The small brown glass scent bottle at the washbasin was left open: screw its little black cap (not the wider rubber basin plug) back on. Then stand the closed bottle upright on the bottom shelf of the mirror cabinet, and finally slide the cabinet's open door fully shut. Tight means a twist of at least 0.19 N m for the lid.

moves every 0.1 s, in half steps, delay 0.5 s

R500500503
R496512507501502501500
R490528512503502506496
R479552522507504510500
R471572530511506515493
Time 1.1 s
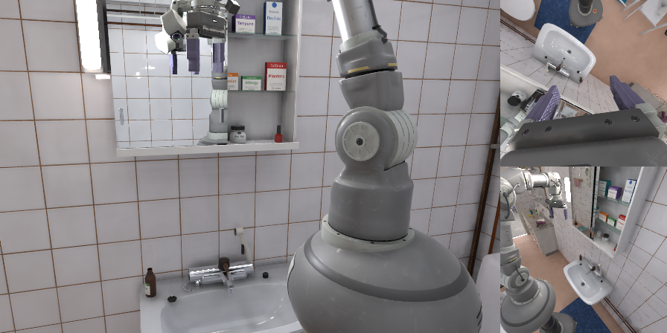C514 R475496477500600500453500412094e538438421

R465592538515508519500
R459606544516510523497
R455616548519510526500
R452620551519512526497
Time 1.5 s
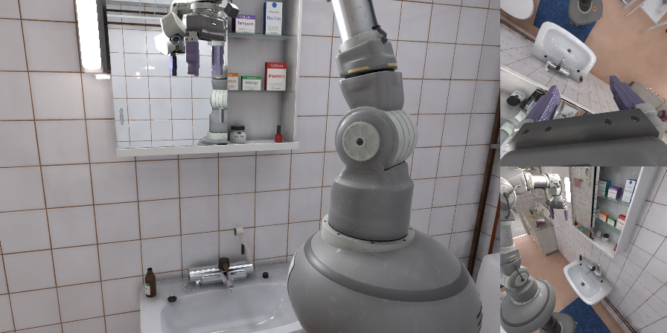C514 R473500479498600502452500412094e537438422

R452620551520510528500
R450620549519510526497
R452618548520510528500
R453618549520512528496
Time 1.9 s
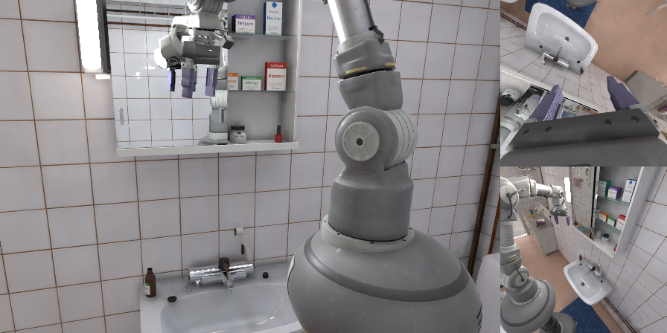C514 R467517485486599510447502415084e535439424

R453618549520512528500
R453620549519510526500
R453616549519510526500
R455612548518510525496
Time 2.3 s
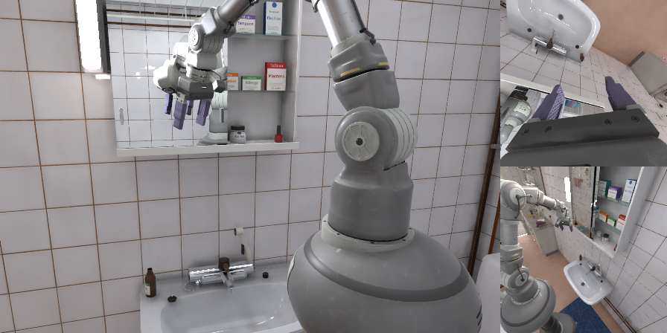C514 R458537494473594522442502419078e529443430

R460600543516510523500
R466586534513508520500
R477560525511504515500
R488532514507502510500
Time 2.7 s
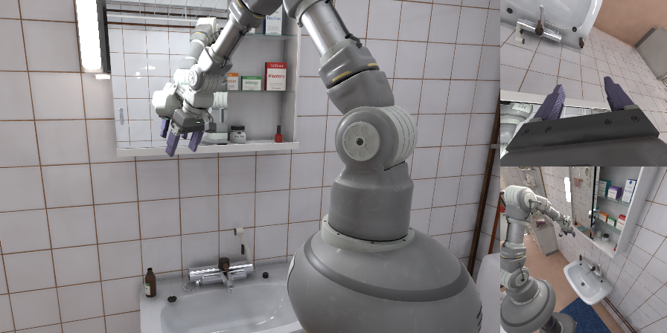C514 R450557502462586534436502423074e519451439

hold
hold
hold
hold
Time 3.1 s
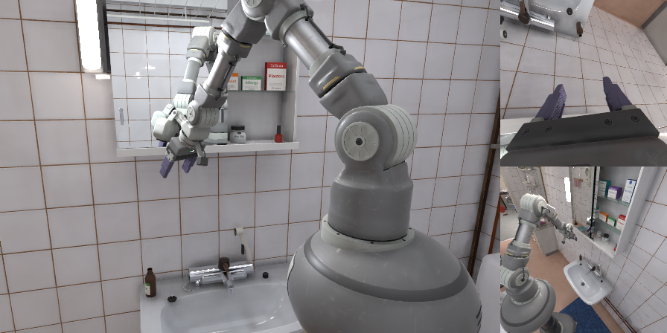C514 R444573508454578542432500426070e511461448

hold
hold
R500500503
hold
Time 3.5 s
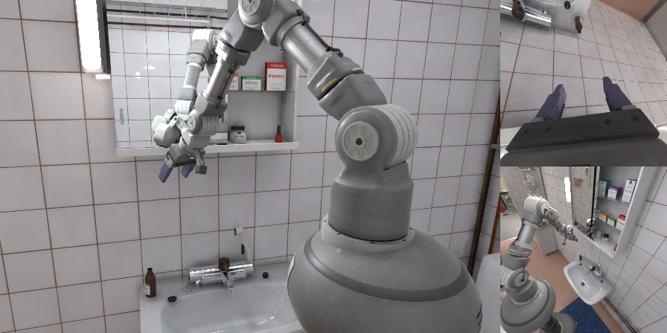C514 R444574509453576544432500427070e510462449

hold
hold
hold
hold
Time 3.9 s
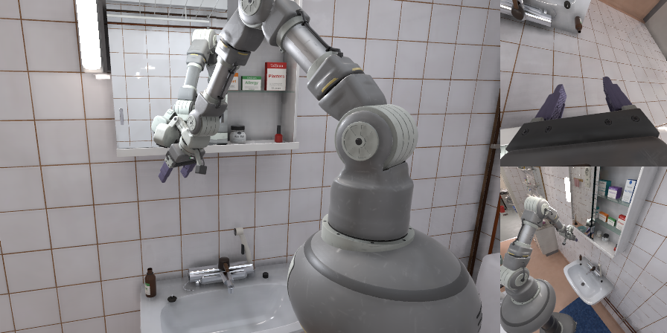C514 R444574509453576544432500426070e510462449

R500504503
R500510503e497510497
R500520503e497520497
R500528500e499530496
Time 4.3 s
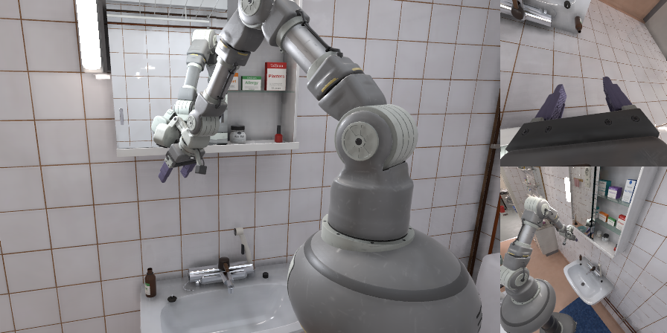C514 R443574509453576544432500426070e510462449

R500536500e501536499
R501544501e501544499
R501552501e500552500
R500560503e499558501
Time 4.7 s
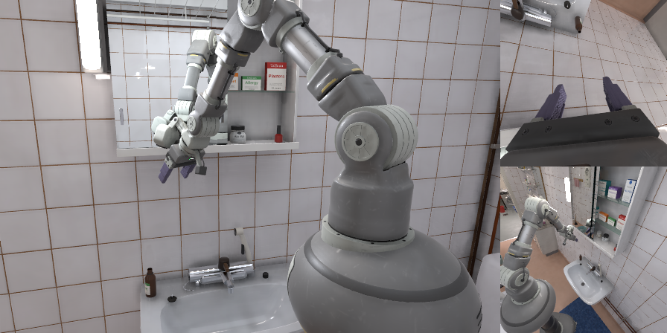C514 R443575509452577543432500426070e510464449

R500566503e497562506
R500564503e497560506
R501558501e499556501
R501556501e500554500
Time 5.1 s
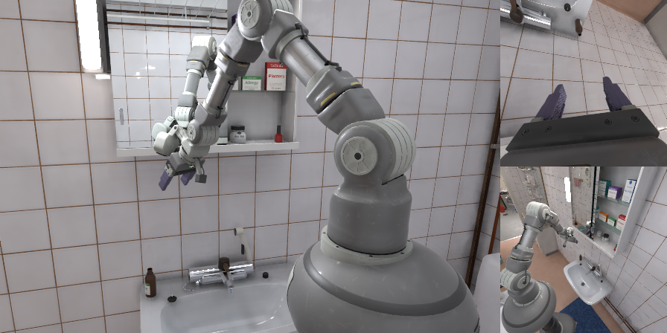C514 R443583509453576544432500426070e510471449

R501554499e500554500
R500556500e499554501
R501552501e500552500
R501554501e500554500
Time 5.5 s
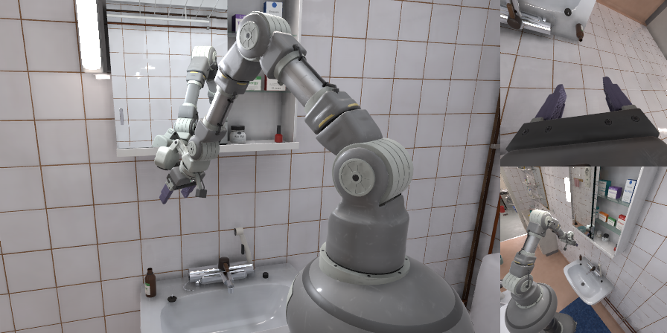C514 R443593509452576544432500426070e509481450

R501554501e500554500
R500554500e500554500
R499552501e500552500
R499550501e500552500
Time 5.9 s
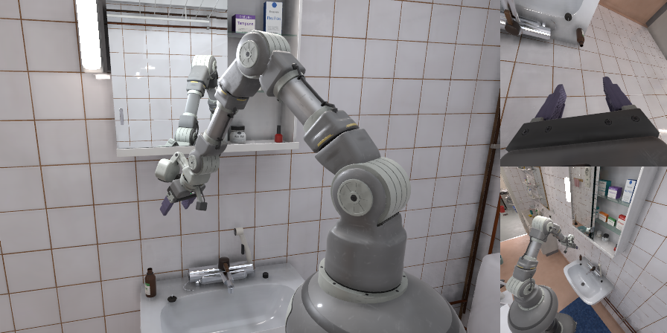C514 R443603509453576544432500426070e509490450

R501550501e501550499
R501554501e500554500
R501554501e500554500
R500552503e500554500
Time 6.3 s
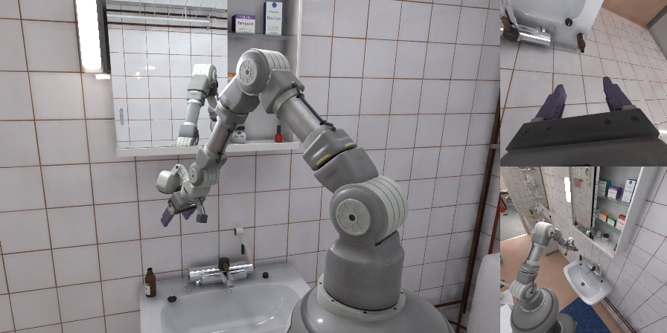C514 R443612509453576544432500426070e509499450

R500554503e500554500
R501554501e500554500
R500554500e500554500
R500554500e500552500
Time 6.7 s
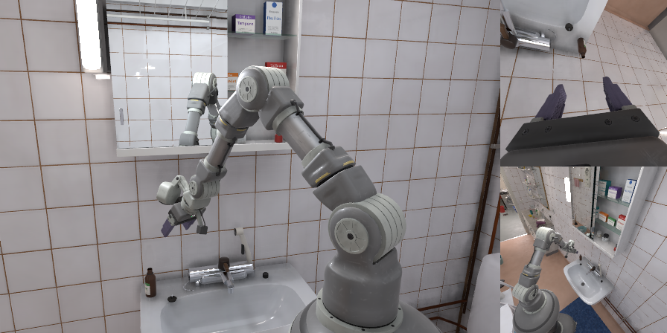C514 R443621509453576544432500426070e509508450

R500552500e500552500
R501550501e500552500
R501552501e500552500
R501550501e501550499
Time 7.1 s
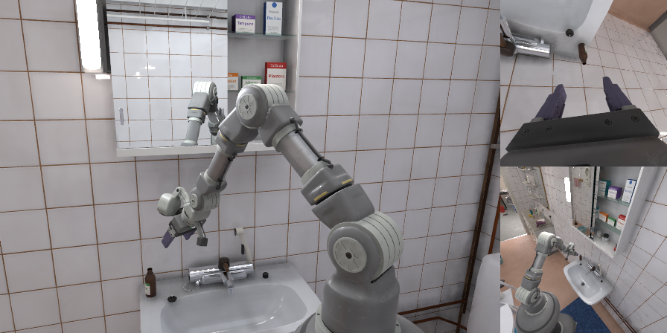C514 R443630509453576544432500426070e509517450

R500552500e500552500
R499550501e500552500
R500550500e500552500
R501552501e500552500
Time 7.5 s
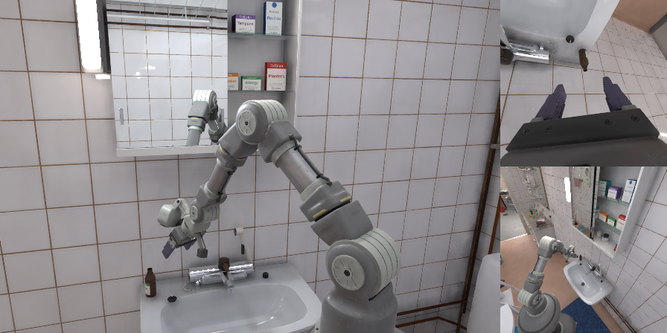C514 R443638509452576544432500426070e509526450

R501554501e500554500
R501554501e500554500
R499554501e500554500
R500554500e500554500
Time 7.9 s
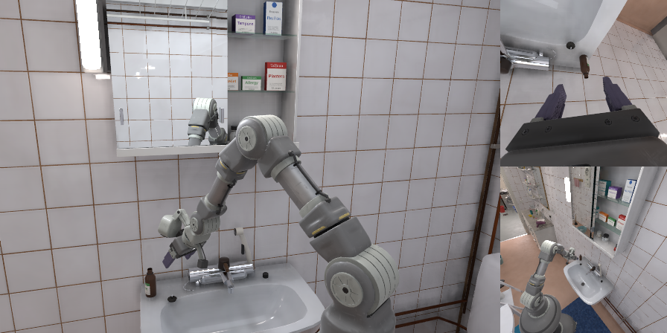C514 R443647509453576544432500426070e509535450

R500554500e500554500
R501552501e501552499
R500544503e503548497
R500536503e504542496
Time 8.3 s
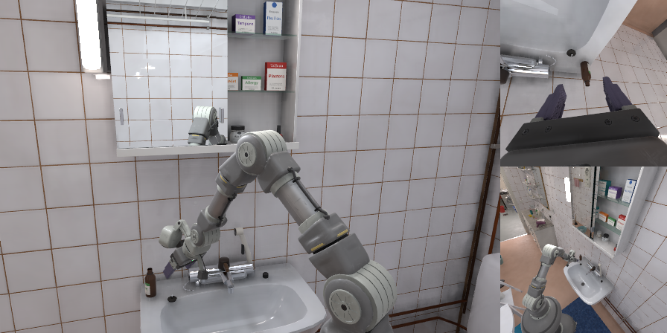C514 R443656509453576544432500426070e509544450

R501528501e504532496
R500520500e503522497
Re500512500
hold
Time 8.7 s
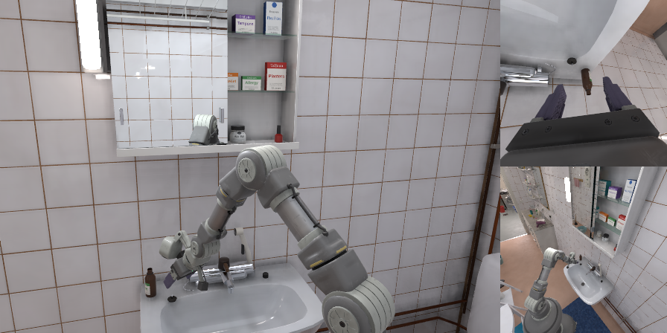C514 R443664509453576544432500426070e509551450

hold
R501502501
hold
hold
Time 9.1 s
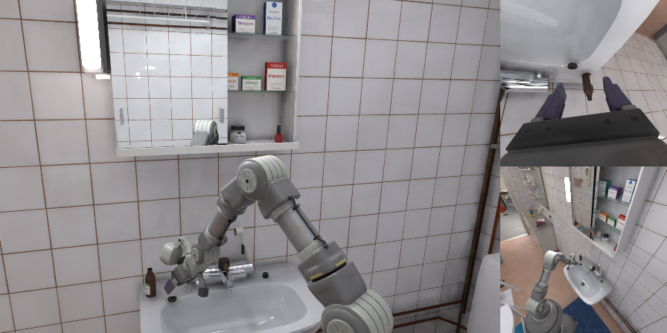C514 R443668509453576544432500426070e510557449

R485500514
R468496530
R446492551
R434490564
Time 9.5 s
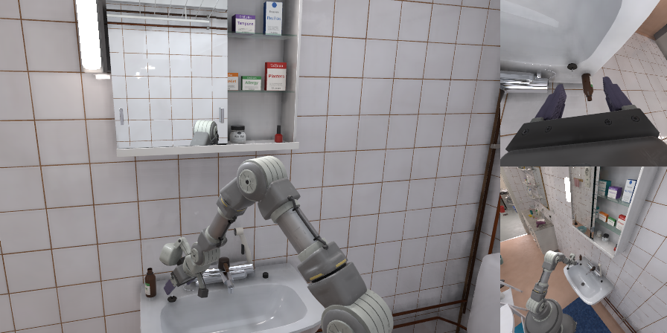C514 R443669509453576544432500426070e510557449

R425488573
R423488572501500499497
R429490564
R442490552
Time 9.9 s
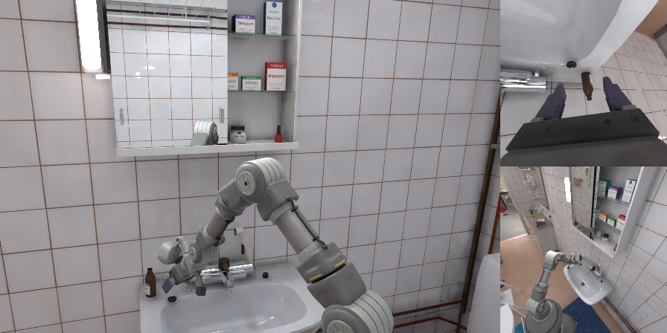C514 R439668513453577543432500426070e508560450

R464494534
hold
hold
hold
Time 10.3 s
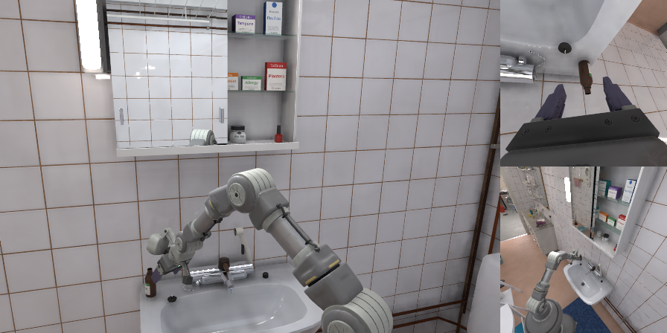C514 R426666525453577543432500426067e502569454

hold
hold
R491516511
R481534521499500501497
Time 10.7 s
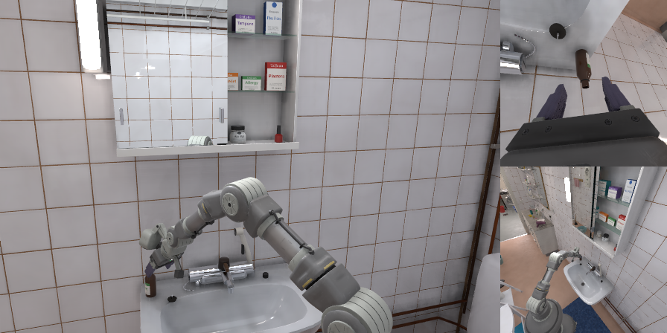C514 R422666529453577544432501426067e500573455

R468558533
R458572540
R453578544
R453580544501500501496
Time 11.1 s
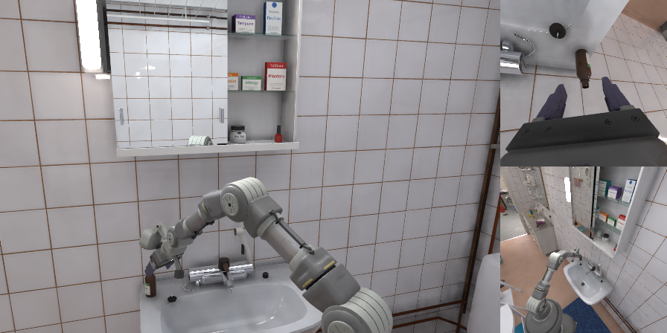C514 R422666529453577544432501426067e500573455

R461568537
R469554529
R481532518
hold
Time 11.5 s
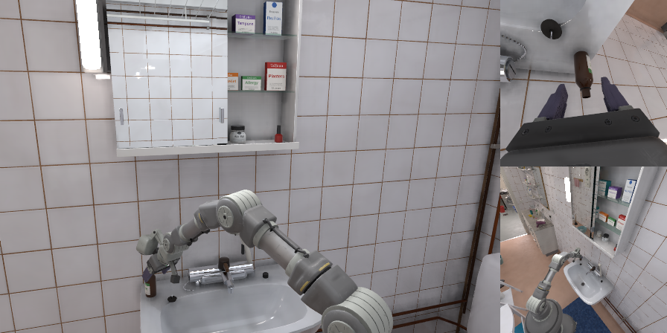C514 R415676535453577543432500427064e495587460

hold
R499500501501500501460
R499500501500500500460
R499500501500500500460
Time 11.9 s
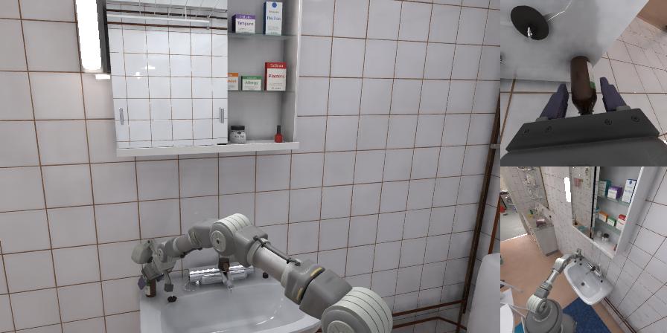C514 R409687540453577543432500427060e492603463

R501500501
R501500501500500500460
R501500501500500500460
hold
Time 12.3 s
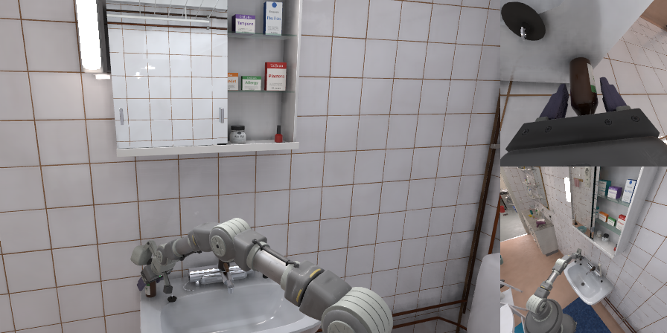C514 R409687541453577544432500427060e491604463

hold
hold
hold
R503482497
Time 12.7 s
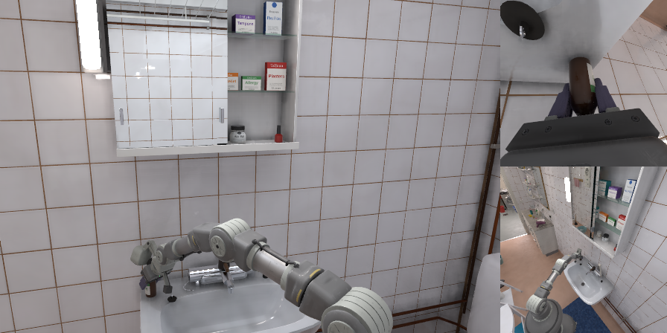C514 R409687541453577544432500427040e491604463

R510462493
R523440487499502501500
R542432477499504501500
R572446468500506500500
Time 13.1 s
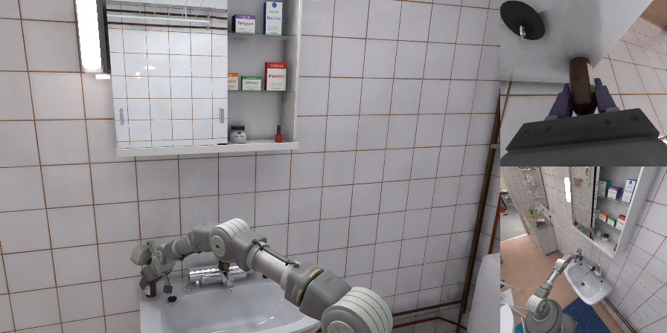C514 R409687541453577544432500427040e491604463

R597464461500508500500
R619486457499510499500
R626496456499512499500
R629500453497512497500
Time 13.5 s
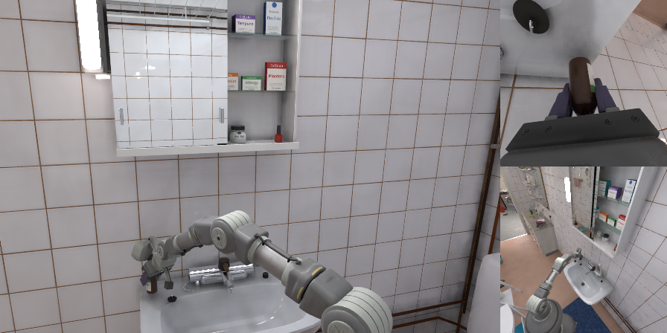C514 R412680539453576544431499427040e493594462

R628500452499512499500
R629500453499512499500
R627502455499512499500
R627502455499512499500
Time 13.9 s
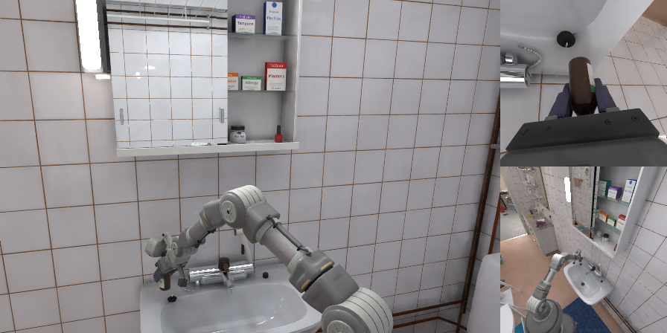C514 R430675532455576547428499431040e501575459

R629502453499512499500
R629500456499512499500
R629500462499512499500e564460501
R631502484499516499500e563470509
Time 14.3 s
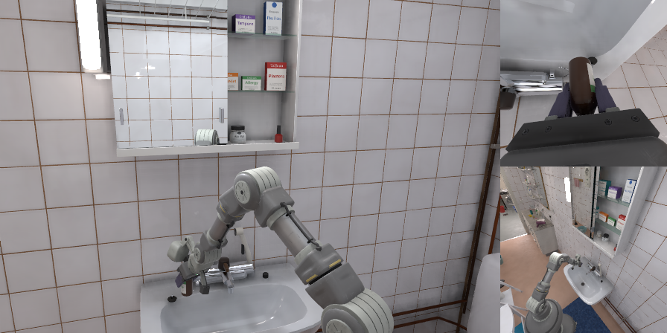C514 R451675524458576550423500436040e510563456

R633504510499522499500
R632504538497526500500
R626504555497528500500
R624502565500530500500
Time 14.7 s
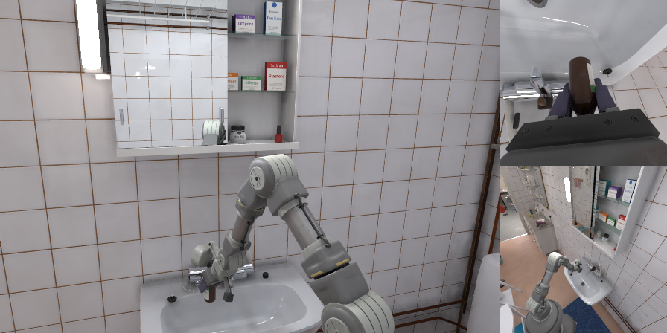C514 R473675516462576552419500441040e519555455

R624504565500530500500
R624502565501530499500
R625502566500528500500
R624502565500528500500
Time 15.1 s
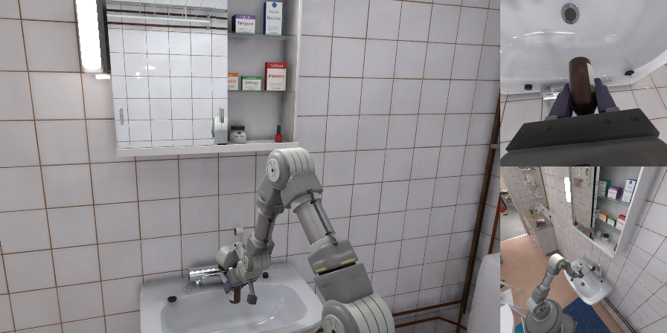C514 R495675520469577556412499452040e530553458

R624504565500530500500
R624504565500530500500
R622504563501530499500
R622502563501528499500
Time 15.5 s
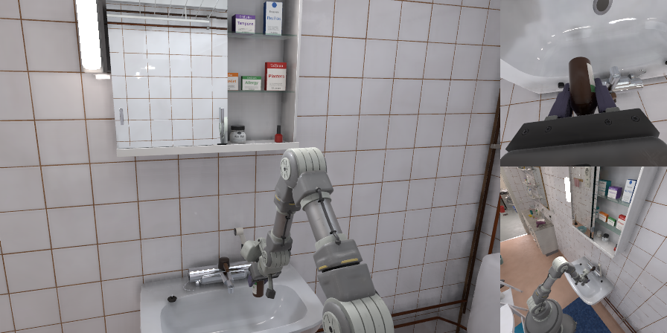C514 R515676531479577561405499468040e538554463

R618506559501528499500
R603520549500522500500
R584536537500518500500
R555546520
